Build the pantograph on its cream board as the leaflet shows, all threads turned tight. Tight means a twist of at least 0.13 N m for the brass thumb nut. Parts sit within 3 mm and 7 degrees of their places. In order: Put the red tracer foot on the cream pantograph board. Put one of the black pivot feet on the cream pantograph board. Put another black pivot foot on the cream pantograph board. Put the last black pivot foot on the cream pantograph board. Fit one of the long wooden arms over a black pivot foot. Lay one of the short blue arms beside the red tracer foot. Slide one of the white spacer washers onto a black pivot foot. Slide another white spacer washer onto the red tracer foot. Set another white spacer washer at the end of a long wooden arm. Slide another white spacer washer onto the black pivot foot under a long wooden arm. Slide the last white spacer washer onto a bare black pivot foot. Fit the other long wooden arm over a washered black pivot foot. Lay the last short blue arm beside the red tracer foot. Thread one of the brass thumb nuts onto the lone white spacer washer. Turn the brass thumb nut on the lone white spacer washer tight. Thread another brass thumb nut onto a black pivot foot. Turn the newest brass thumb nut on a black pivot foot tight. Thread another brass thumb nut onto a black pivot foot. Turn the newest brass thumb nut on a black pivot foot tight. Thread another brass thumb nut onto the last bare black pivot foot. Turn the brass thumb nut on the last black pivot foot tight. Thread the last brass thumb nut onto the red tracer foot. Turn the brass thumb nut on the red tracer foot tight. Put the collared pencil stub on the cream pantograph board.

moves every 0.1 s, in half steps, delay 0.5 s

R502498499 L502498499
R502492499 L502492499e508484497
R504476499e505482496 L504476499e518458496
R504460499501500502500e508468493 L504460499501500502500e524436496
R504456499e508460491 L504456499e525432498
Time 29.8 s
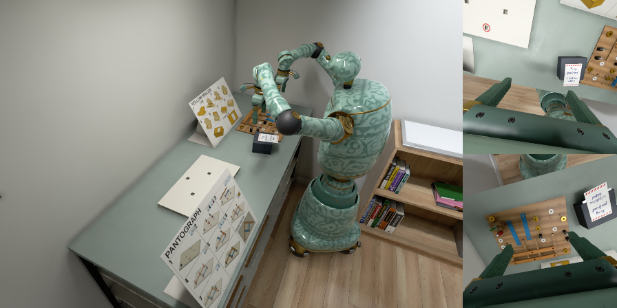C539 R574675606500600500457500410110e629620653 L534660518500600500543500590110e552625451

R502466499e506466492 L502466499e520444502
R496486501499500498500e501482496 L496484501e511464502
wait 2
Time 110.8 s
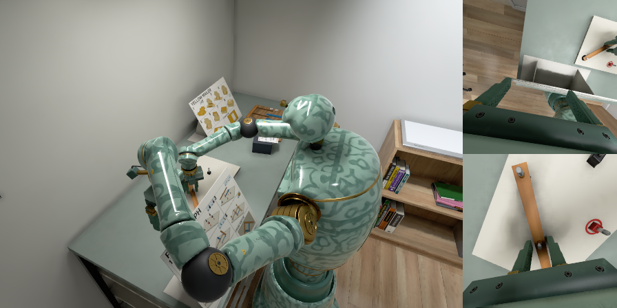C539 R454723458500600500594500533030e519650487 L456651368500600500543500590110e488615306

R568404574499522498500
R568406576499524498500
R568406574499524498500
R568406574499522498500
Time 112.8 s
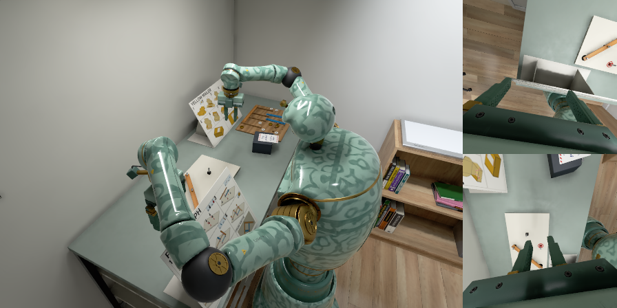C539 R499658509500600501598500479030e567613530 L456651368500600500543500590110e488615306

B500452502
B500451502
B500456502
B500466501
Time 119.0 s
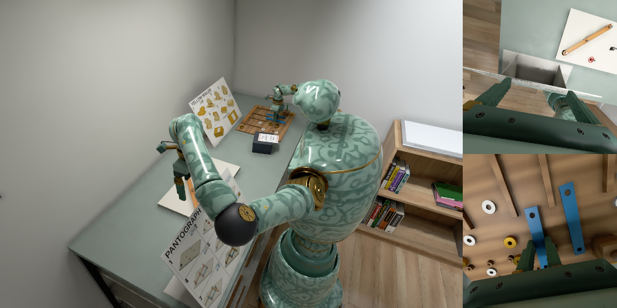C539 R576727626501600501546499589021e615646569 L469651395500600500543500590110e502615333

R432486398499514498500
R432494398499516498500
R430498399499516498500
R430500397500514500500e456484506
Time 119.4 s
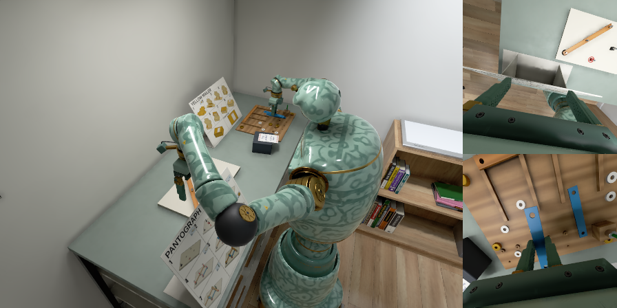C539 R567709614501600502552498585021e622642568 L469651395500600500543500590110e502615333

R430502397500514500500
R432500398500514500500
R432500398499516498500
R430500399499516498500
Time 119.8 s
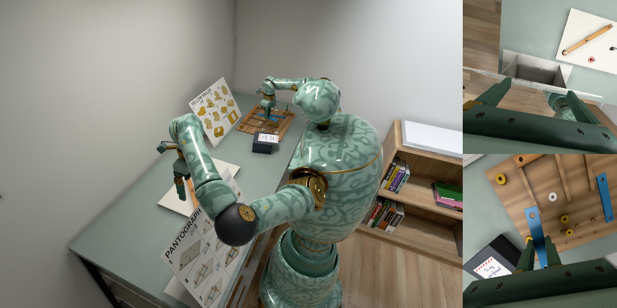C539 R553707593503600502561496579021e618641569 L469651395500600500543500590110e502615333

R432500398499514498500
R433500400500514500500
R433498400502514499500e409488480
R433498400502514499500
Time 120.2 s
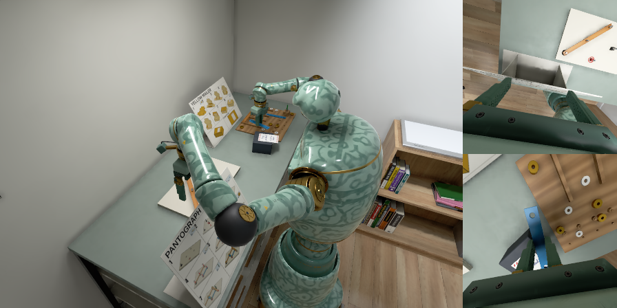C539 R538707572504600502569496573021e606638569 L469651395500600500543500590110e502615333

R433498400500514500500
R433500400499516498500
R431500401500516500500
R431500401502514499500
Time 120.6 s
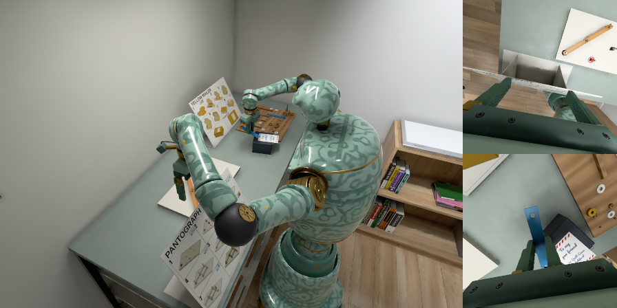C539 R524707551505600503576494565021e587636567 L469651395500600500543500590110e502615333

R433498402502514499500
R433498402502514499500
R433500400500514500500
R431500401500514500500
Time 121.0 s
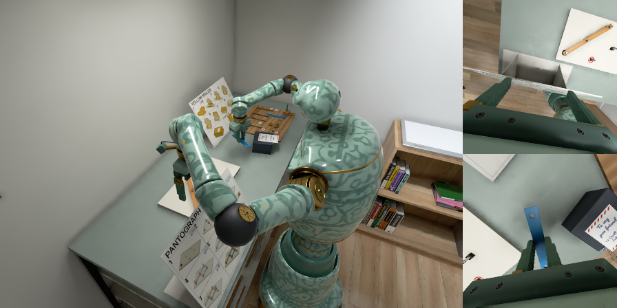C539 R510707530507600503583492556021e567636558 L469651395500600500543500590110e502615333

R432504403502516499500
R435512406503514501500
R442534416503512501500
R454550433501510502500
